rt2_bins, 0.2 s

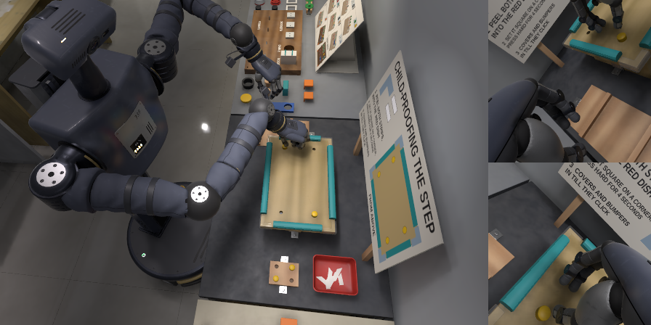R 504 242 166, -3 0 -100, 89 45 -2, 23, tips 16 28 125, 24 66 125, 7 66 125, -10 40 66, -21 39 60. L 357 403 200, 0 0 -100, -99 16 0, 25, tips 15 -27 124, 24 -67 126, 6 -67 125, -10 -40 66, -22 -39 59. Base. Camera 646 -364 1035, -26 47 -85, 92 38 -7

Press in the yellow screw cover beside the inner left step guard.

0 134 99 151 135 135 139 194 128 128 128 128 128 128 128 128 128 128 128 128 128 128 128 128 128 128 128 128 128 189 128 128 128 128 128 128 128 128 128 128 128 128 128 128 128 128 128 128
